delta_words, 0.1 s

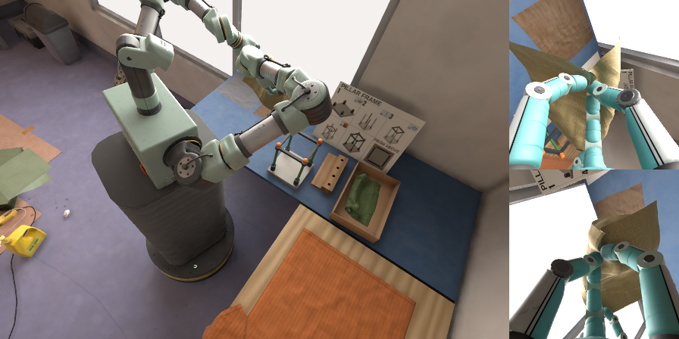R 149 686 838, 53 71 46, -84 53 16, 9, tips 0 4 145, 15 9 145, -14 8 144. L 70 685 978, 62 71 34, 30 -61 73, 7, tips 0 -1 146, 14 -10 145, -14 -10 145. Base. Camera 1875, 6 85 53, 100 -7 0

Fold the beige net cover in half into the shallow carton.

R left 2 up 1 tipaway 0 close 2t500502498i496497498m501500499 L left 2 up 1 tipaway 0 close 3t500495497i496505498m503504498 B491477439
